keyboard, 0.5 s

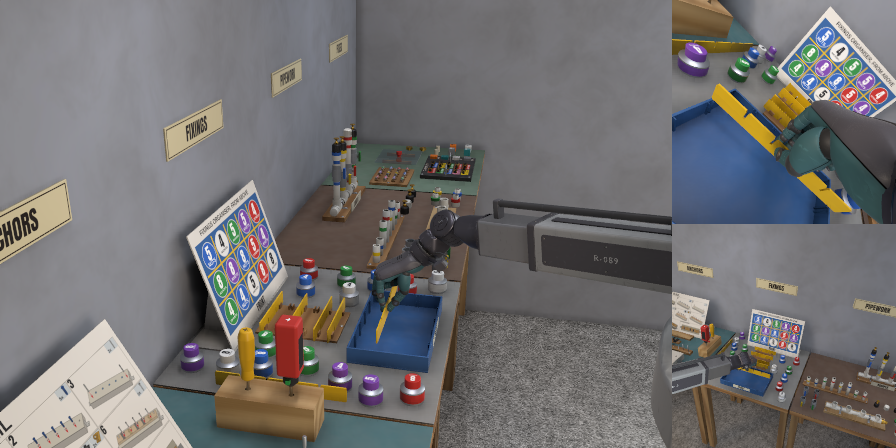R 112 763 1435, -10 99 1, -99 -10 9, 0, tips 15 44 121, 22 57 121, 6 54 122, -8 29 65, -17 31 57. Base. Camera 1639, 0 36 93, 100 1 0

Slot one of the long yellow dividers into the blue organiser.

> a2 f9 s2 thumb -1 0 0 index 1 1 1
